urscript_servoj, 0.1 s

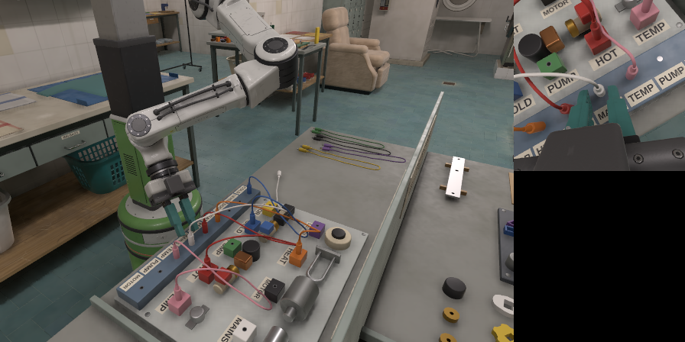R joints 22 72 109 99 -31 -88 -112, 578 -450 69, 60 -23 -77, -36 -93 1, 22. Torso joints 562. Base. Camera 1000 -837 535, -45 73 -50, 85 52 -1
servoj([0.3891, 1.2621, 1.9047, 1.7265, -0.5350, -1.5389, -1.9570])
rq_move(197)
set_torso([0.562])
set_base([0.000, 0.000, 0.0000])

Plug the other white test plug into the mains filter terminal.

servoj([0.3529, 1.3105, 1.8697, 1.8116, -0.6216, -1.5605, -1.9215])
set_base([0.000, 0.000, -0.0004])
